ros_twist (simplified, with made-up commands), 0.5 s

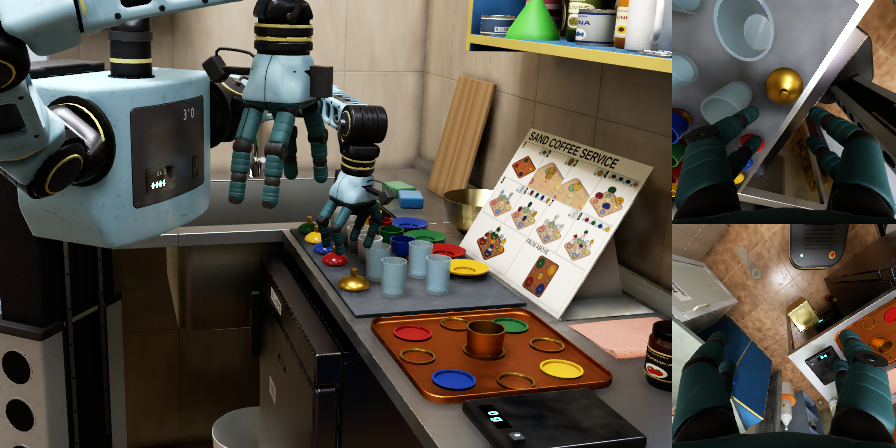R 423 -266 334, 0 0 -100, 0 100 0, 112, tips 19 -66 131, 19 66 131, -19 66 131, -19 -66 131. L 287 315 94, -12 6 -99, -45 -89 0, 51, tips 19 33 131, 19 -34 131, -19 -34 131, -19 34 131. Base. Camera 786 -1048 526, -34 90 -27, 93 37 3

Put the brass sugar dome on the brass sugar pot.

right_twist: {linear: {x: 0.000, y: 0.000, z: 0.000}, angular: {x: 0.00, y: 0.00, z: 0.00}}
right_gripper: {position: 0.112}
right_thumb: {thumb_x: 0.000, thumb_y: 0.000, thumb_z: 0.000}
right_index: {index_x: 0.000, index_y: 0.000, index_z: 0.000}
right_middle: {middle_x: 0.000, middle_y: 0.000, middle_z: 0.000}
right_ring: {ring_x: 0.000, ring_y: 0.000, ring_z: 0.000}
left_twist: {linear: {x: 0.001, y: 0.000, z: -0.016}, angular: {x: 0.00, y: 0.00, z: 0.00}}
left_gripper: {position: 0.034}
left_thumb: {thumb_x: 0.000, thumb_y: -0.014, thumb_z: 0.000}
left_index: {index_x: 0.000, index_y: 0.012, index_z: 0.000}
left_middle: {middle_x: 0.000, middle_y: 0.012, middle_z: 0.000}
left_ring: {ring_x: 0.000, ring_y: -0.012, ring_z: 0.000}
cmd_vel: {linear: {x: 0.000, y: 0.000}, angular: {z: 0.000}}
